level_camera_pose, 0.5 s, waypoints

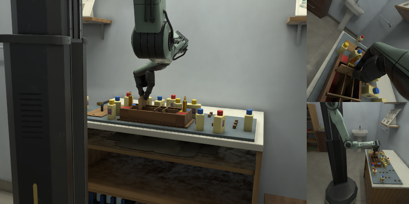R -35 212 1231, -4 99 12, -85 -9 52, 0, tips 19 44 149, 23 60 150, 8 54 76, -14 51 67. Base. Camera 327, 1 19 98, 100 -3 0
R491553558496599512415491552000t500500500i500500500m500500500r500500500 B500500500

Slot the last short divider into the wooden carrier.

R492556558494600506416492553000t503515495i501495497m500499501
